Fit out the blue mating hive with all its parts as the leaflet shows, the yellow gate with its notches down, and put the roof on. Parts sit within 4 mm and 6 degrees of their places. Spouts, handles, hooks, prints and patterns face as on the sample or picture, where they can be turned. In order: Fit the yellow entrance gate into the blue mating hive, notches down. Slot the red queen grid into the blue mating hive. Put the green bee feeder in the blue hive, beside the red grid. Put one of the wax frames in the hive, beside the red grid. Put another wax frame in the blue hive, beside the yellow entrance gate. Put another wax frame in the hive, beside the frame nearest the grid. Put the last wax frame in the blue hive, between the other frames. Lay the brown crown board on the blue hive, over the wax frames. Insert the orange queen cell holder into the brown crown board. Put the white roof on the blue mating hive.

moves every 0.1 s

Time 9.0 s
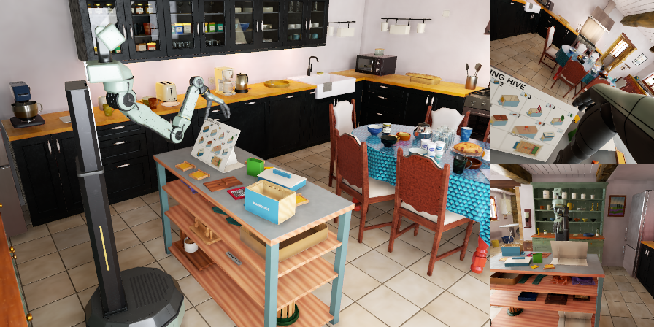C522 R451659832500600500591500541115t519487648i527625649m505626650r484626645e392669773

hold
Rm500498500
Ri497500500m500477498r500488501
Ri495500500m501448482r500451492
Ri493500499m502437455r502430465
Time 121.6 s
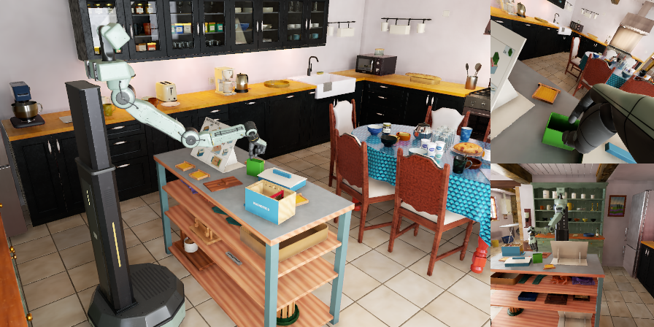C522 R510714799480597517568501573008t520537649i521576650m508552589r487548579e421665745

hold
hold
hold
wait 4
R500507499t500503500i500498500
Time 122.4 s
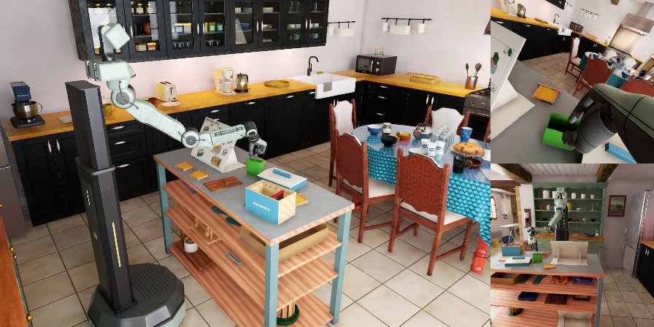C522 R510714799480597517568501573008t520537649i521576650m508552589r487548579e421665745

R501513498t500502500
R501515498t500508498i501493498m500500498r500500498
R501514499499501499500t500502500i500499500m499500500r500500501
R500513500t500502500i500498500r500500501
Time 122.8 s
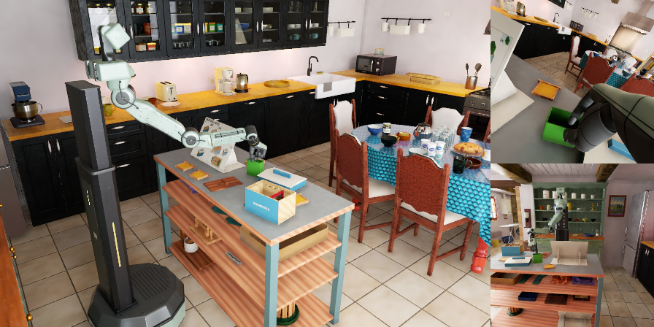C522 R511720798481597517569501573000t520542648i522571649m508552588r487548579e421665745

R499510501500500500500t500507498i500493498m500500498r500500498
R500505500t500499501i500500501m500500501r501500500
Rt500502500i500499500m500500501r500500499
Rt499495501i499504501r500500502
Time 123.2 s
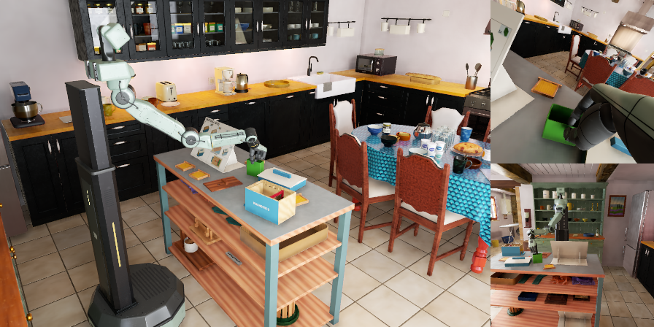C522 R511723798481597516568501573000t520543648i522570650m508552589r487548579e421665745

hold
Rt500500501i500501501r500500501
Rt500504501i500497501
Rt500505500
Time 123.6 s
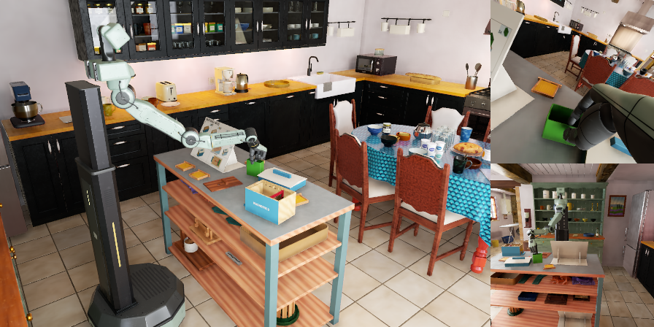C522 R511723798481597516569501573000t520543649i521571650m508552589r487548580e421665745

Rt500506500i501494500
Rt500506500i501493500
Rt500501500i501495500
Rt500505498i501493498m500500499r500500499
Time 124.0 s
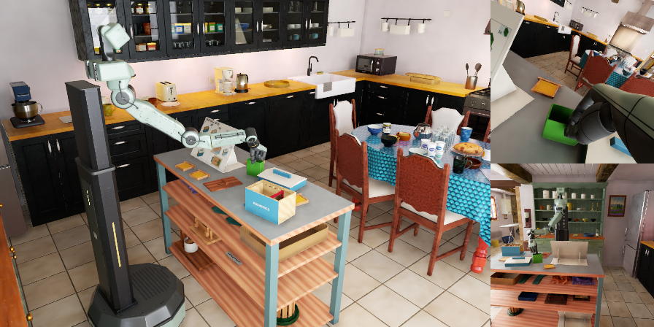C522 R511723798481597517569501573000t520547650i522566651m508552589r487548580e421665745

Rt501511495i502489495m500500496r500500496
Rt502515494i502487494
Rm500500496r500500496
Ri502486495m500500496r500500497
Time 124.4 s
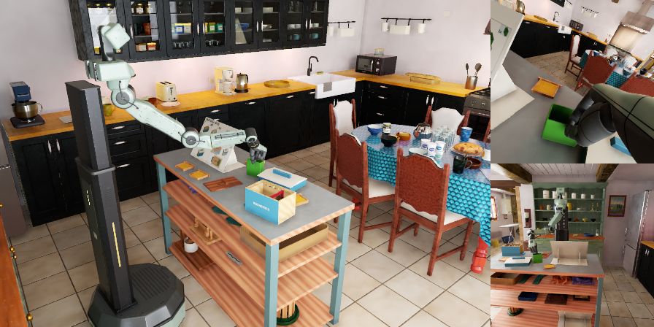C522 R511723798481597517569501573000t519548648i522565650m508552585r487548576e421665745

Rr500500497
Rm500500496r500500497
Rm501500496r500501497
hold
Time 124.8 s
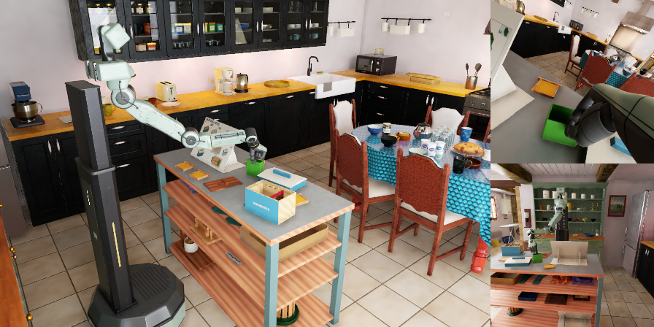C522 R511723798481597517569501573000t519548648i522564650m508552580r487549572e421665745

Rm500500497r500501497
hold
Rm500501498r500501498
R499499500
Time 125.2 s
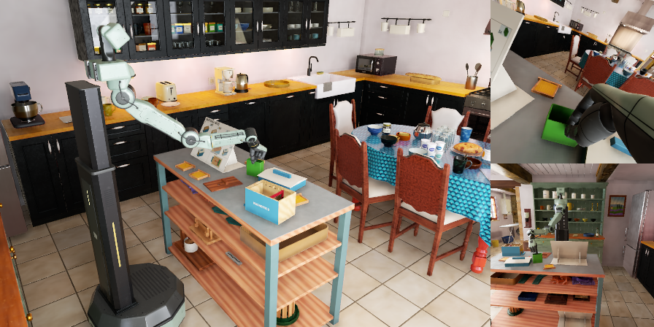C522 R511723798481597517569501573000t519548648i522564650m508553577r487550569e421665745

R499492500m500501499r499502499
R499483499500501501500
R498469494501505503500
R497457488502510505500
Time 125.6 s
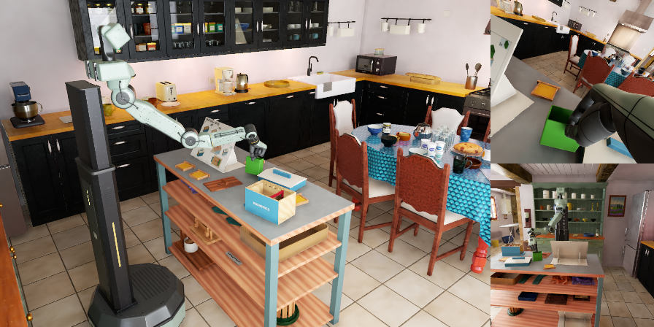C522 R510715797479596518571502570000t519549648i522565650m508554576r486552568e420666744

R496448481502514508500
R495445475502518511500
R497448466501521512500
R499454459500523511500
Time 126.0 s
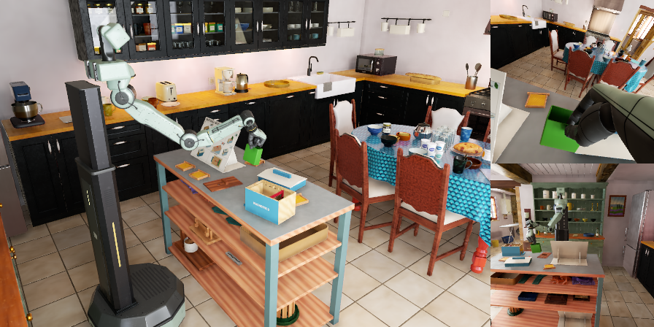C522 R508692786472592527586511549000t519549648i522565650m508554576r486552568e420667739

R503464450498524509500
R507475443497524507500
R511487439496523504500
R513495438495522502500
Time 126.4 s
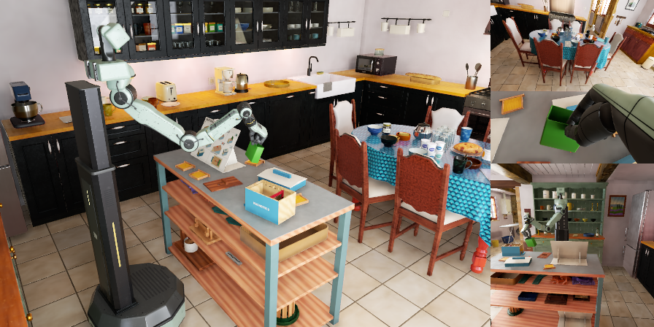C522 R511681762475591534597521514000t519549648i522565650m508554576r486552568e422666731

R514500439495520502500
R515501439495519501500
R516501439496518499500
R516500439497518499500
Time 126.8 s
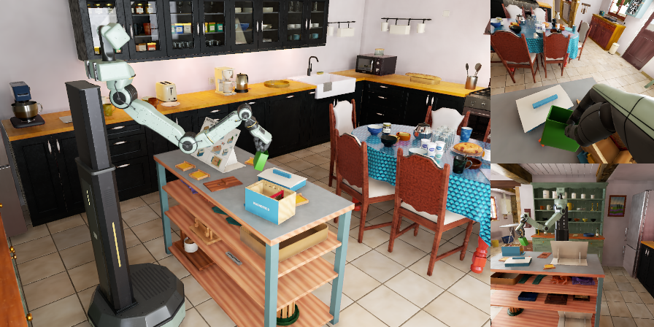C522 R518681736484593534596522484000t519549648i522565650m508554576r486552568e423665722

R517498438497518499500
R518498439497518499500
R518498440496520498500
R518499441495521498500
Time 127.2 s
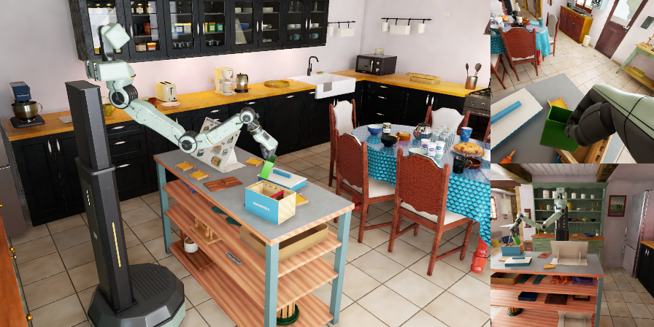C522 R527681709495594534588520457000t519549648i522565650m508554576r486552568e425660712

R517500442495522497500
R517501443494523497500
R515503450493521496500
R513505458494518495500
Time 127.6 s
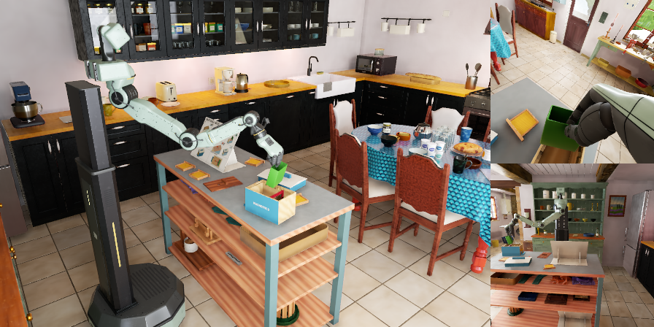C522 R535681684509596526570513429000t519549648i522565650m508554576r486552568e427654706

R510509469495514496500
R507510479496510497500
R504509489497506498500
R502506496
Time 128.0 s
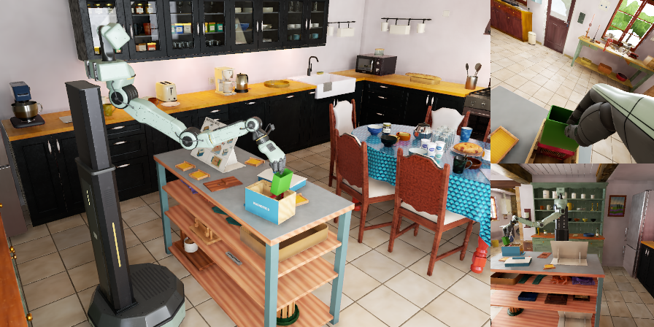C522 R539685673517597519558506419000t519549648i522565650m508554576r486552568e428653705

R500503499499501500500
hold
hold
hold
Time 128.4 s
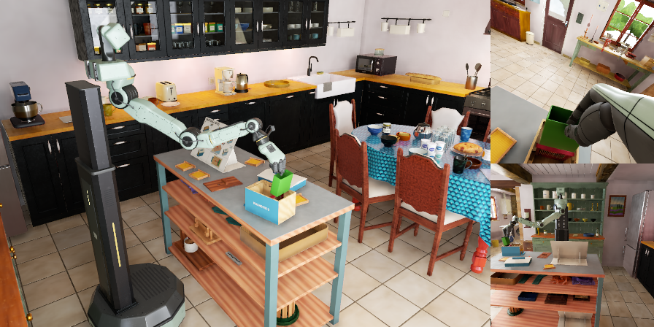C522 R539686673517597518557506418000t519549648i522565650m508554576r486552568e428653705

hold
R499500499500500497500
R498501498501500495500
R497502497501500494500
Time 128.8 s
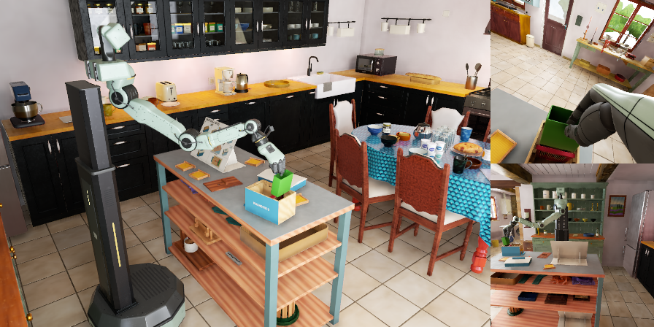C522 R539687673520596519557504418000t519549648i522565650m508554576r486552568e426656705

R497503497501500494500
R497505498501500496500
R499505500500500498500
R500506501
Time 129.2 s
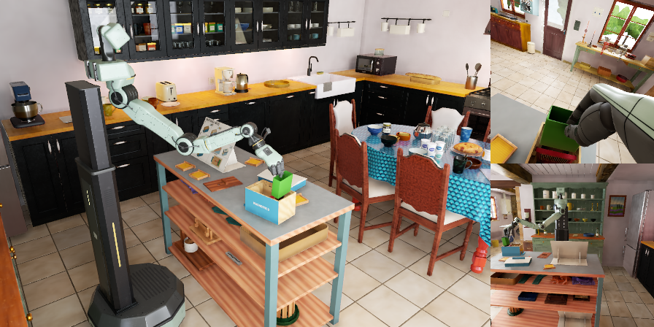C522 R538689672526594520557501418000t519549648i522565650m508554576r486552568e423661705

R500505501t503513496
R499503499
hold
R500501500499500501500
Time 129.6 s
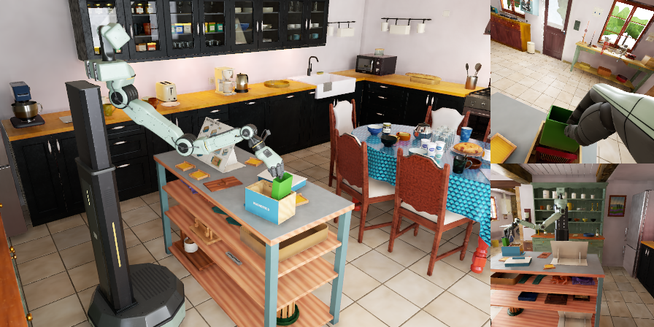C522 R538690671526594520557501418000t520549648i522565650m508554576r486552568e422661705

R502501502498500502500
R504501502498500502500
R504501501498500502500
R501501501497500500500
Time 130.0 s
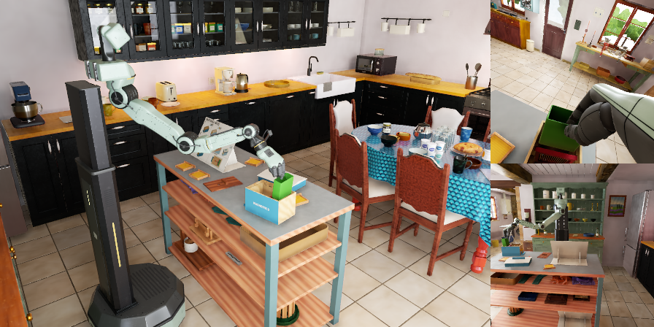C522 R539691672523596517557501418000t520549648i522565650m508554576r486552568e424659706

R498502502497500497500
R495504504496500495500
R493505505495501495500
R494504507495500495500
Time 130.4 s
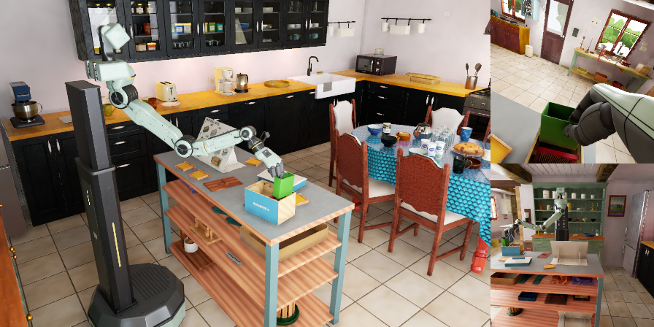C522 R538692673529595511557492418000t521548648i522564650m508554576r486552568e420666709

R495503506496500496500
R497502503498500498500
hold
hold
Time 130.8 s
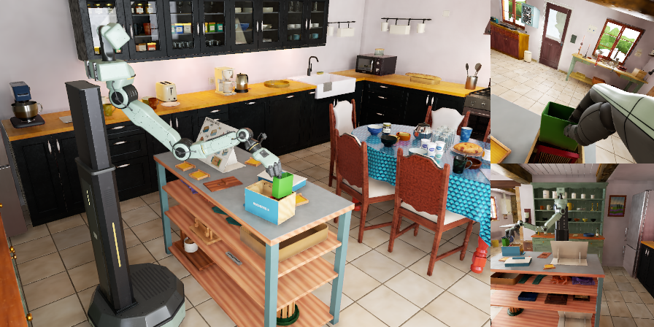C522 R537693675533594507557487419000t521548648i522564650m508554576r486552568e417670710

hold
hold
R497505501
R496512501
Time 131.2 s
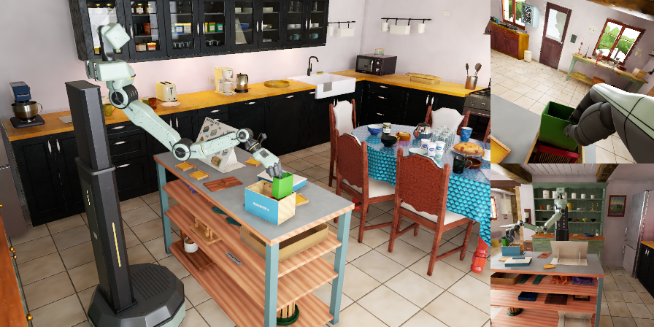C522 R536694674533594507557487419000t521548648i522564650m508554576r486552568e416670710

R496519501
R499526502500499500500
R500536502t500512496i503485494
R501540500
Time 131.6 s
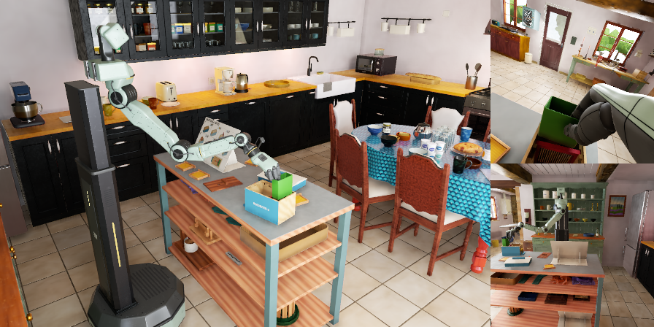C522 R536698674535593507557484419000t521549648i522565650m508554576r486552568e414672711

R499546501t500513496i502485495
R498552501
R498556501503501504500
R499558501
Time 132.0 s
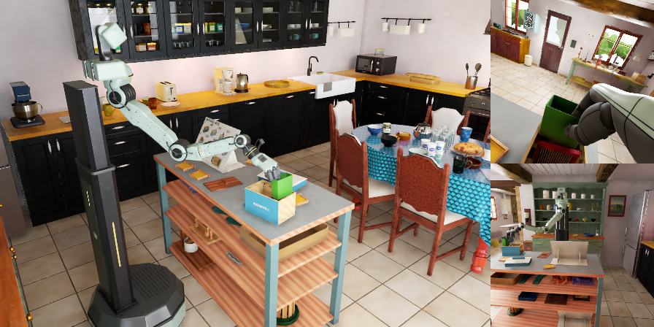C522 R536699675536593504557481420000t520548648i522564651m508555572r486552568e415672711

R509508497500500501500
hold
hold
hold
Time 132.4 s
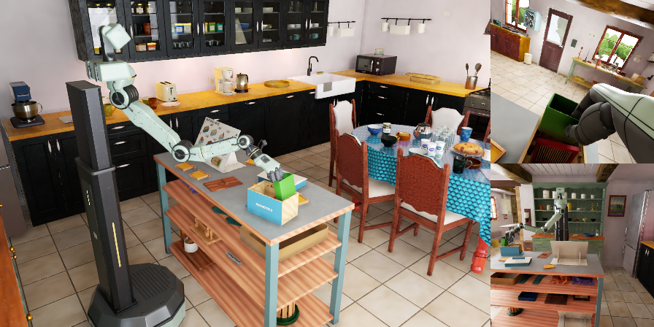C522 R538701673534594503558481420000t520548649i522564650m508554576r486552568e415672711

hold
hold
R502494501
R501487501
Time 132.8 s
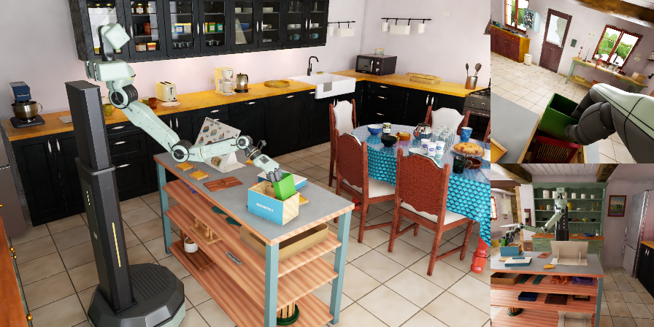C522 R538700674535593504557482420000t520548649i522564650m508554576r486552568e415672711

R499480501
R497476502
R493478510500500502500
R488484520500500504500
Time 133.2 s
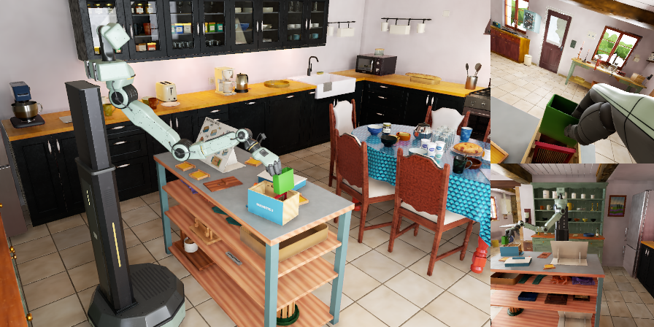C522 R536691676534594504557482420000t520548649i522564650m508554576r486552568e416671712

R481491532500500505500
R473495541500499506500
R468495546501498506500
R466493547502497506500
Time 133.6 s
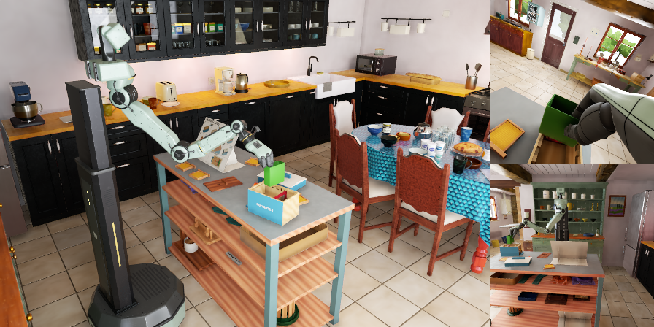C522 R525688692527596505559487421000t520548649i522564650m508554576r486552568e412677719

R466495547502498505500
R467499546503499503500
R469508546503501502500
R471519545502503501500
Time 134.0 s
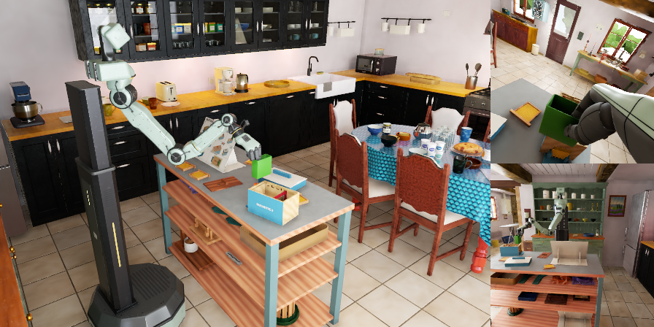C522 R510688712524597508561492421000t520548649i522564651m508554576r486552568e404684728

R474532539501503500500
R478543531501502499500
R483549522501500500500
R487550516500498500500
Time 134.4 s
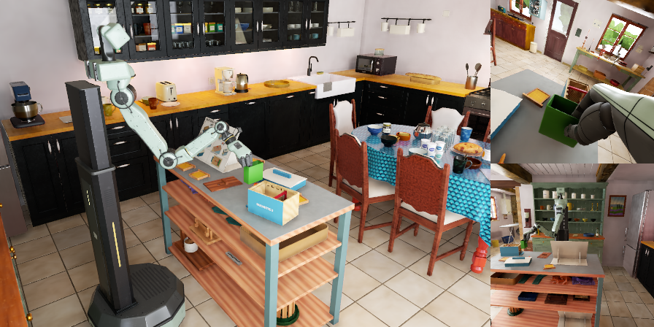C522 R501705726525597508558492419000t520548649i522564651m508554576r486552568e389693734

R490545511499497500500
R492538508
R494529505500499500500
R496522502500499500500
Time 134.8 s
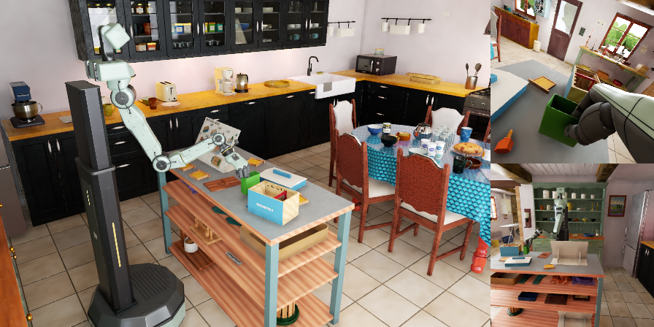C522 R497723730524597508561491421000t520548649i522564651m508554576r486552568e380697734

R499513501
R500507500
hold
hold
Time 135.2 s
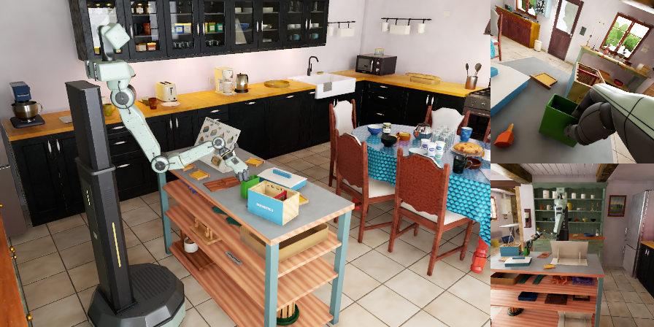C522 R497727730524597508561491421000t520548649i522564651m508554576r486552568e379698734

hold
hold
hold
R499503500
R499506500500500499500
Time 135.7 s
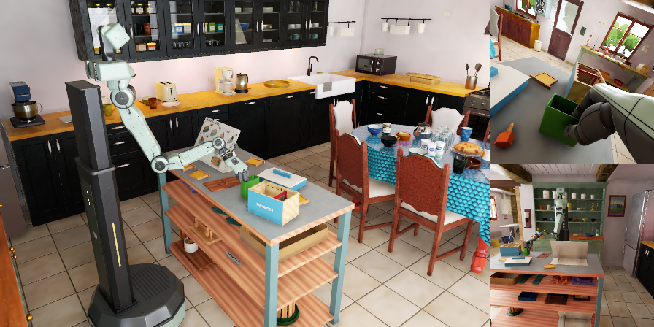C522 R497728730524597508561491421000t520548649i522564651m508554576r486552568e379698733

R499507501499500498500
R499507501
R500505500
R500503500500500499500
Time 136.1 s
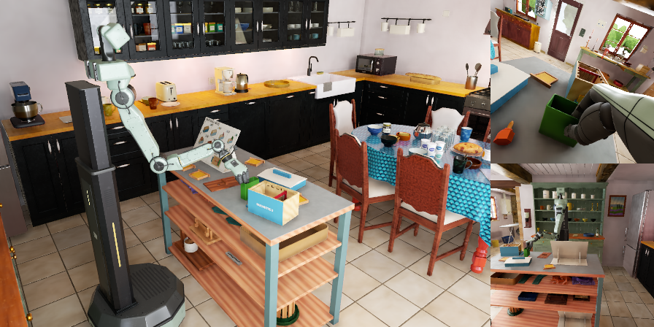C522 R497730731526596507561490421000t520548649i522564651m508554576r486552568e377698733

hold
hold
R500501500
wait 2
Rt500507498i501493498
Rt499500500i500499500
Rt500499500i500501500
hold
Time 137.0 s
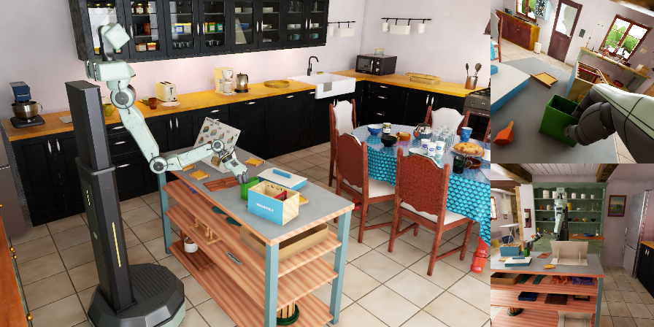C522 R497730731527596507561489421000t519546649i522565651m508554576r486552568e377698733

Rt500499500
Ri500501500
Rt500495499i499505499m500500501r500500501
Rt500492499i499510498m500501505r500498505
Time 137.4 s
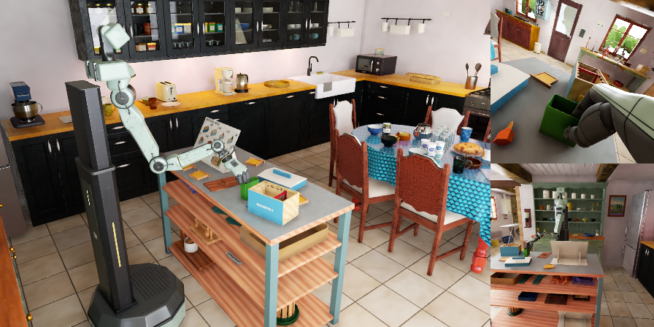C522 R496730731527596507561489421000t519543649i522568650m508554576r486552568e377698733

Ri499508500m500500508r501497508
Rt500496500m500499513r501497508
Rr500499506
R500504500i500499500m499502510r500500504
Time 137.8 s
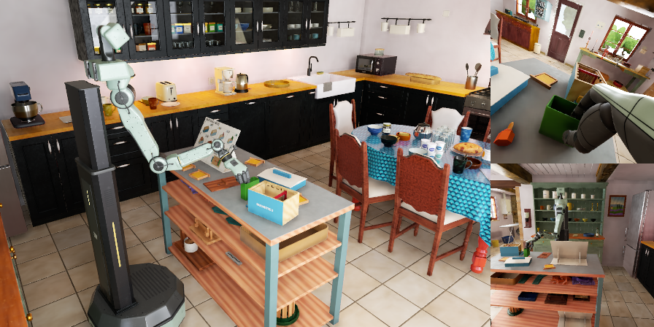C522 R496729731527596507561489421007t519538648i521575651m508552585r486548578e377698733

Rm499501510
R501504499m499502511r500500501
R501501499m500501510
R501496499
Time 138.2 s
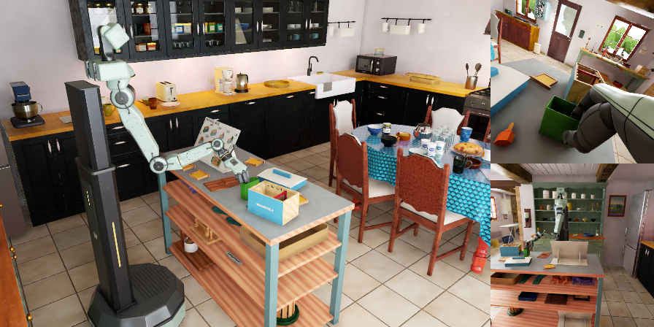C522 R496728731527596507561489421006t519538648i521575650m508552593r486549579e377698734

R501487499m500502506
R501477499
R500472500m500501497
R500474501m500499493
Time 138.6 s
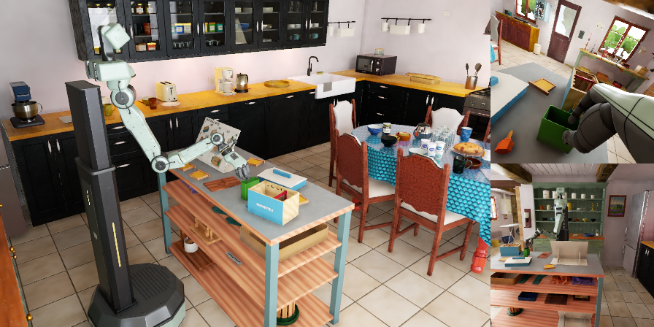C522 R496718730527596507561489421007t519538648i521574650m508554595r486549579e379697734

R500482501
Rm500499497
Rm500499498
R500500500
hold
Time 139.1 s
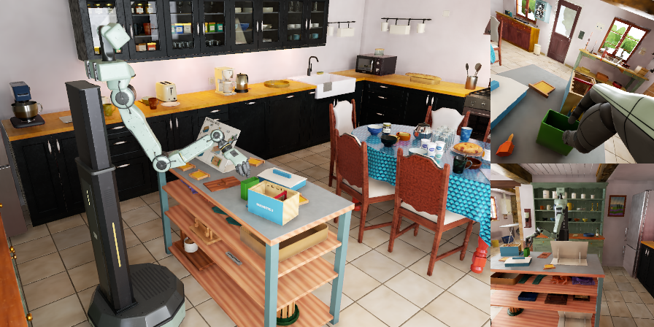C522 R496715731527596507561489421006t519538648i521574650m508552590r486549579e381697734

hold
hold
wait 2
R501496501501501501500t500499500i500502500
R502493502502503502500
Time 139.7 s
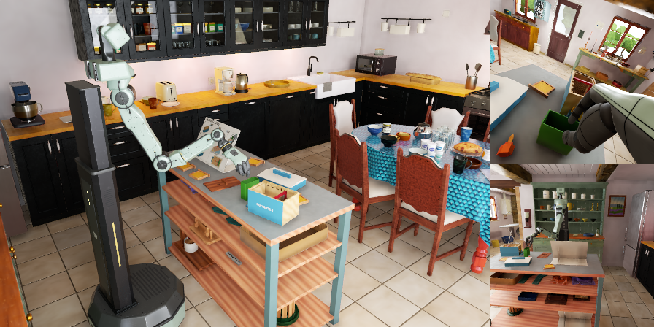C522 R497714731526596508560491421007t519537648i521575650m508552589r486549579e382696734

R504493502504506503500
R506497503506509503500
R505500503505508503500
R503502502504506503500
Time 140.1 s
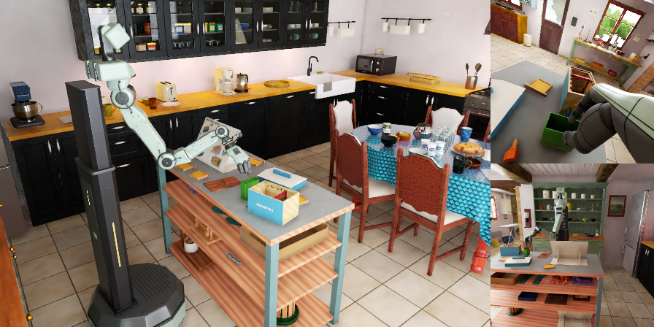C522 R499713732523597513551499414008t519537648i521576650m508552589r486549579e388693736

R501503501
R501503500501501501500
hold
hold
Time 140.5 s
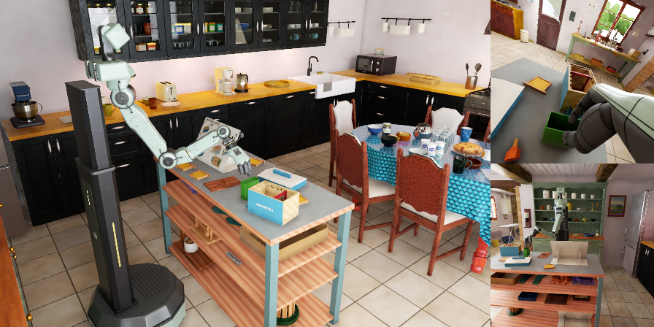C522 R499714732521597514549502413008t519537648i521576650m508552589r486549579e390692736

hold
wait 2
R500506500t500503500i500497500
R500513500500500499500i500496499
R500516500t501507499i501492498m500500497r500500498
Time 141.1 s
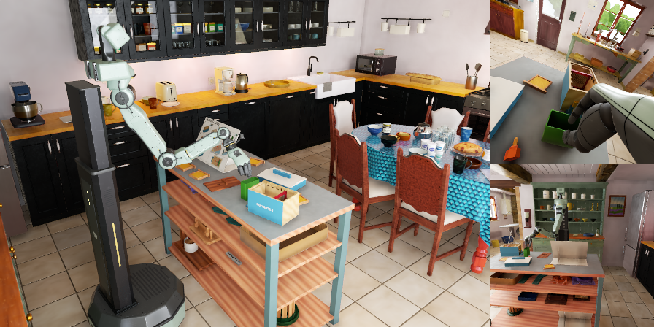C522 R499717732522597514549501413005t519539648i521573650m508552589r486549579e389693735

R500515500t500501500i500499500m500500501r500500501
R500513500t500502500i500498500m500500501r500499500
R500509500t500498501i500502501r500500501
R499505500
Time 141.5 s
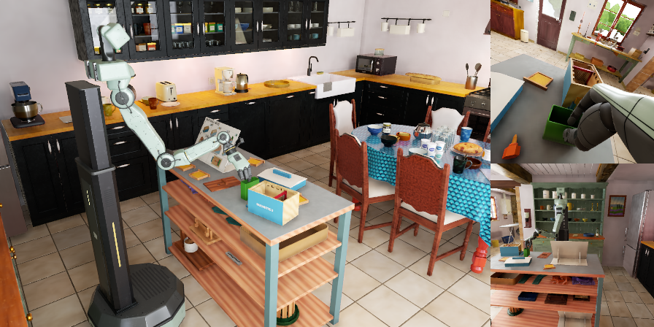C522 R499722732522597514549501413001t520541648i521570650m508552589r486548579e387694735

Rt500499500
R500500500
hold
Rt500502500i500499500
Rt500505500i500495500
